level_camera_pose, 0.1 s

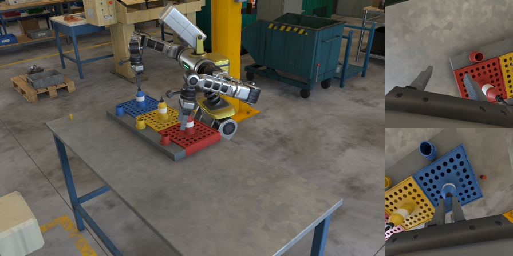R -339 718 1903, 0 100 0, -41 0 91, 17. L -75 702 1359, -26 97 -4, -17 0 99, 75. Base. Camera 904, -2 47 88, 100 4 0
R415679726500600500459500591017 L481676590474597496483500599075 B500500500

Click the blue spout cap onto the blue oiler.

R415681726500600500459500591010
